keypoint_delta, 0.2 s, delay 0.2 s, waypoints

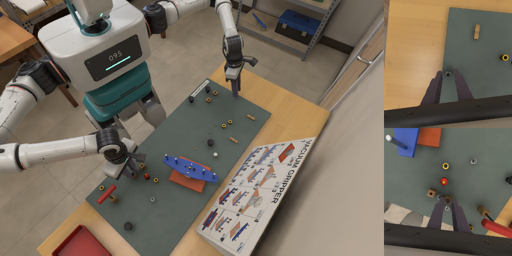R -244 801 283, 0 100 0, -39 0 -92, 20. L 204 813 694, 19 98 -8, -39 0 -92, 30. Base. Camera 863, -1 86 52, 100 2 0

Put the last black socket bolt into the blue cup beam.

R498506501501499499501499499 L500500500 B500500500
